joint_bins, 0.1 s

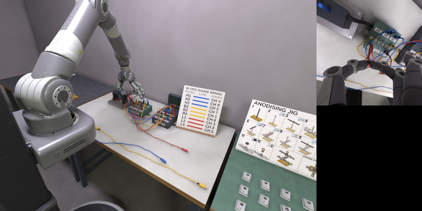R joints -21 44 6 90 -29 54 82, 619 239 161, 5 -9 -99, 50 -86 10, 5, tips 0 -17 159, 30 95 176, 0 11 161, -30 95 176. Torso joints 849. Camera -100 -551 667, 70 52 -49, 61 -79 4

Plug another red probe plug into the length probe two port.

141 122 136 142 132 100 117 0 128 128 128 128 128 128 128 128 128 128 128 128 128
